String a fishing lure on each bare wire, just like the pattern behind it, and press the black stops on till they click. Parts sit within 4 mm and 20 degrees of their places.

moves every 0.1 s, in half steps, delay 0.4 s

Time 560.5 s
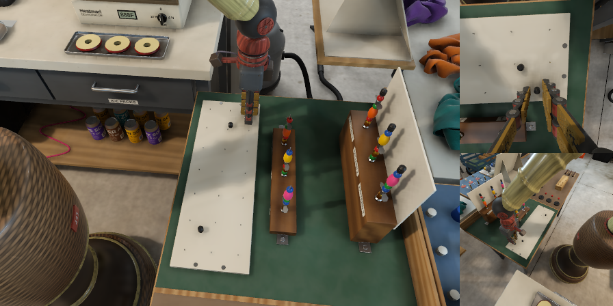C556 R516659389500600500508500600022e446518353

hold
hold
hold
hold
hold
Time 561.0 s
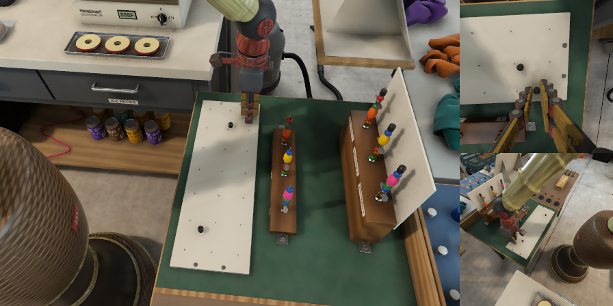C556 R516659389500600500508500600011e446518353

R499492498
R498480497
R498466497
R501444494
R506428491
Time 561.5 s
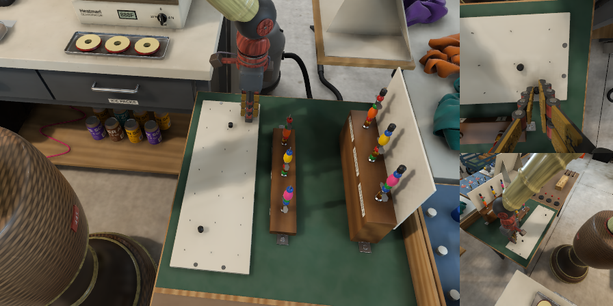C556 R516659389500600500508500600009e446518353

R515414483
R522414472
R533416462
R542426454
R551436446
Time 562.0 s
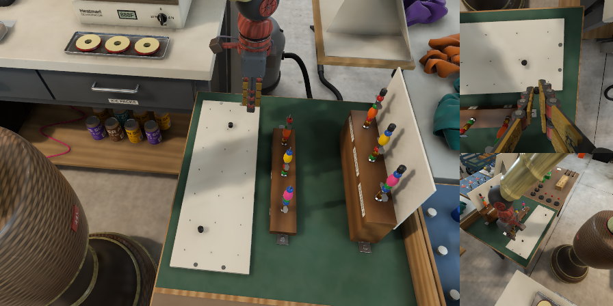C556 R517646388500600501508499600009e443512351

R555452441
R551470446
R542486454
R528496466
R517500478
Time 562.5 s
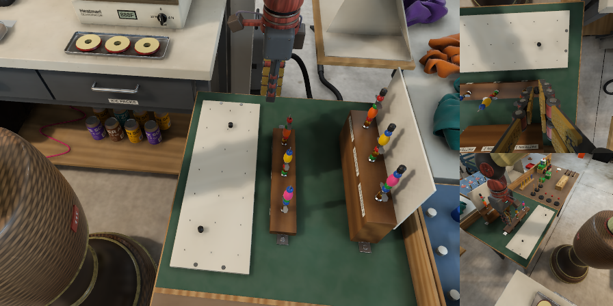C556 R528627377500600501508499600009e442506343

R507502489
R501498494
hold
hold
R499504498
